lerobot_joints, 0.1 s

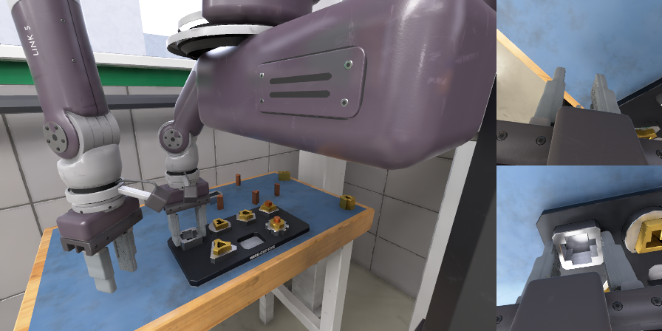R joints -56 59 54 35 1 32 55, 306 177 835, -2 0 -100, -1 -100 0, 49. L joints 40 19 84 82 -4 -5 4, 222 326 868, 0 -1 -100, 64 -77 1, 33. Torso joints 861. Base. Camera -139 320 1134, 78 -55 -29, -57 -82 -1
{"right_j1.pos": -55.7, "right_j2.pos": 59.5, "right_j3.pos": 53.7, "right_j4.pos": 34.9, "right_j5.pos": 1.5, "right_j6.pos": 32.4, "right_j7.pos": 55.1, "right_grip.pos": 53, "left_j1.pos": 40.3, "left_j2.pos": 19.0, "left_j3.pos": 84.2, "left_j4.pos": 81.5, "left_j5.pos": -4.1, "left_j6.pos": -4.6, "left_j7.pos": 3.8, "left_grip.pos": 35, "t1.pos": 861.2, "forward.pos": 0.0, "left.pos": 0.0, "turn_left.pos": 0.0}

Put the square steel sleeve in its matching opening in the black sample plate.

{"right_j1.pos": -55.7, "right_j2.pos": 60.4, "right_j3.pos": 53.4, "right_j4.pos": 34.5, "right_j5.pos": 1.5, "right_j6.pos": 32.2, "right_j7.pos": 55.1, "right_grip.pos": 42, "left_j1.pos": 40.3, "left_j2.pos": 19.0, "left_j3.pos": 84.2, "left_j4.pos": 81.5, "left_j5.pos": -4.1, "left_j6.pos": -4.6, "left_j7.pos": 3.9, "left_grip.pos": 35, "t1.pos": 861.3, "forward.pos": 0.1, "left.pos": 0.1, "turn_left.pos": 0.0}
